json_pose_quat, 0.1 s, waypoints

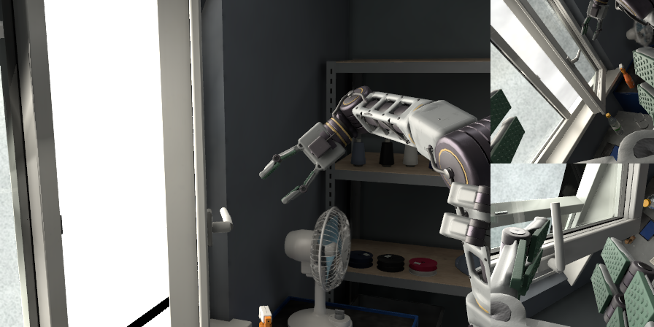R 288 -654 1579, 73 -22 -65, -50 47 -73, 56. L 353 20 1683, 1 -100 -7, -95 1 -31, 112. Camera 798 482 1856, -35 -92 -18, -93 36 -2
{"right": {"position": [0.288, -0.654, 1.579], "rotation": [0.299, -0.422, 0.803, -0.295], "gripper": 0.056}, "left": {"position": [0.353, 0.020, 1.683], "rotation": [0.397, 0.433, -0.590, 0.554], "gripper": 0.112}}

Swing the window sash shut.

{"right": {"position": [0.303, -0.654, 1.574], "rotation": [0.300, -0.433, 0.795, -0.301], "gripper": 0.053}, "left": {"position": [0.354, 0.020, 1.683]}}
